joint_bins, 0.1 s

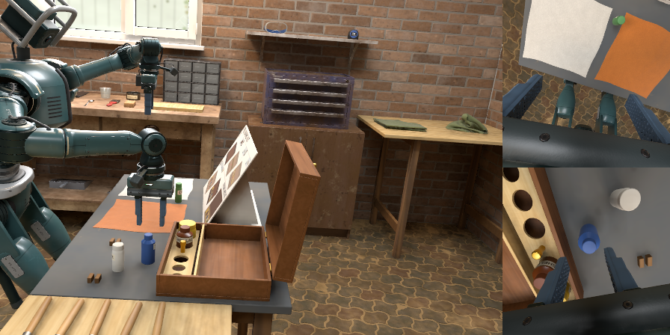R joints 73 71 -76 94 -96 88 -62, 450 -425 918, 1 0 -100, -99 11 -1, 47. L joints 111 31 -87 102 111 -100 74, 406 92 1121, 0 0 -100, 0 -100 0, 110. Torso joints 395. Base. Camera 521 -1559 1404, 15 95 -28, 99 -14 7

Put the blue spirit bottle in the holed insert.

128 128 128 128 128 128 128 109 128 128 128 128 128 128 128 255 128 128 128 128
